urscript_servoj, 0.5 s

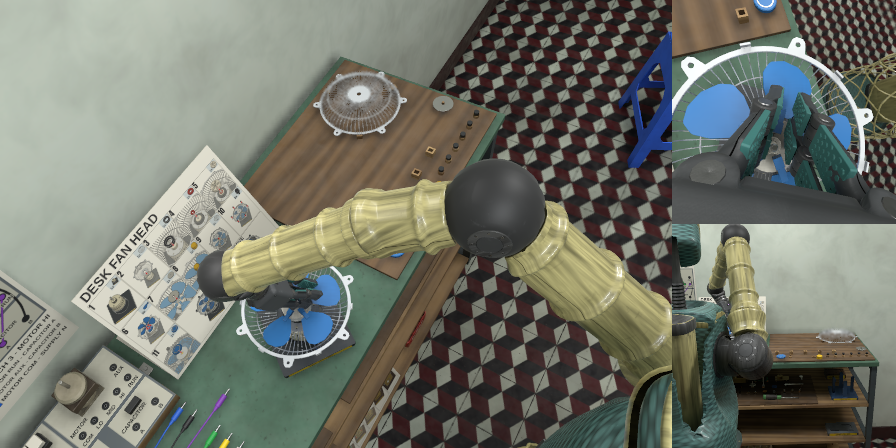R joints 141 -15 29 86 -26 -81 154, 695 60 168, -19 -49 -85, -94 35 0, 14. Torso joints 560. Base. Camera 247 274 1201, 43 -30 -85, -71 -70 -11
servoj([2.4552, -0.2611, 0.5085, 1.4980, -0.4490, -1.4186, 2.6938])
rq_move(224)
set_torso([0.560])
set_base([0.000, 0.000, 0.0000])

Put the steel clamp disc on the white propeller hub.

servoj([2.4872, -0.2280, 0.5074, 1.5043, -0.4568, -1.4358, 2.6703])
rq_move(132)
set_base([0.000, 0.000, -0.0006])
